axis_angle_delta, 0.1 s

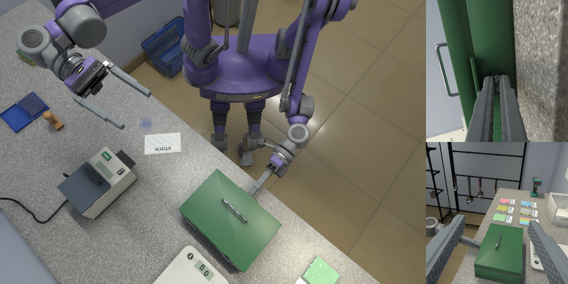R 391 -322 382, 56 81 -19, 82 -57 -4, 80. L 507 -38 35, 68 -68 -28, -19 20 -96, 7. Camera 704 -167 873, -41 2 -91, 5 100 0

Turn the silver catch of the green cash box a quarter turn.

right position: 0.0 0.0 0.0
left position: -0.1 -0.1 -0.1; rotation: 0.57 0.67 -0.48 0.9; gripper: 1.7
